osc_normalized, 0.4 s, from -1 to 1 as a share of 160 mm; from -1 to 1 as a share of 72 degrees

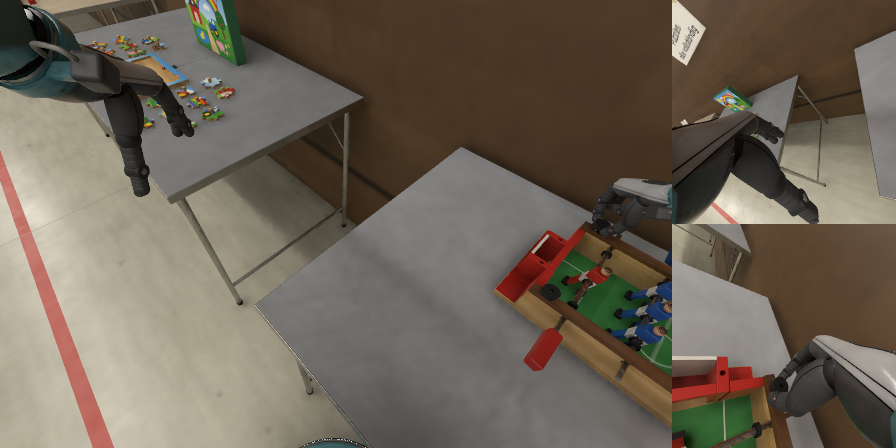R 573 -481 100, 0 0 -100, 100 0 0, 10, tips 15 30 124, 15 64 125, 7 45 63. L 448 245 319, -3 0 -100, -100 0 3, 96, tips 15 12 123, 21 -106 124, 4 -106 125. Base. Camera 161 6 555, 63 5 -77, 8 -100 0

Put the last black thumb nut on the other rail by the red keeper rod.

[0.006, -0.001, 0.000, 0.001, -0.003, -0.457, 1.00, 0.000, 0.000, 0.000, 0.000, 0.000, 0.000, 0.000, 0.000, 0.000, 0.000, 0.000, 0.000, 0.000, 0.000, 0.000, -1.00, 0.000, 0.000, 0.000, 0.000, 0.000, 0.000, 0.000, 0.000, 0.000, 0.000, 0.000, 0.000]
